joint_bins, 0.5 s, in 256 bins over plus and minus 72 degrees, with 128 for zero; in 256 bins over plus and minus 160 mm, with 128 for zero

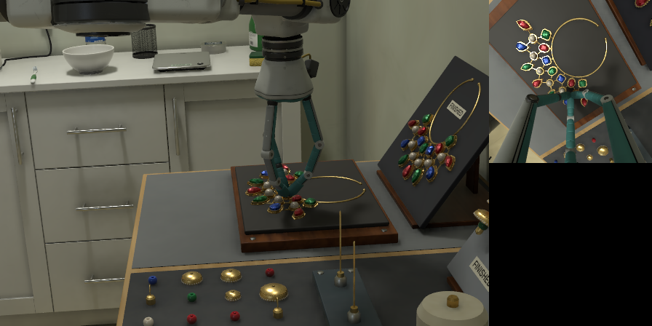R joints 100 27 -103 78 -84 81 -66, 605 -58 55, 0 0 -100, 45 -89 0, 0, tips 0 -4 199, 5 3 200, -5 3 199. Torso joints 292. Base. Camera 569 -1212 489, -2 95 -32, 100 1 -4

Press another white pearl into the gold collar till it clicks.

126 127 127 130 126 126 131 15 128 129 127 126 127 128 129 127 128 128 128 128 128
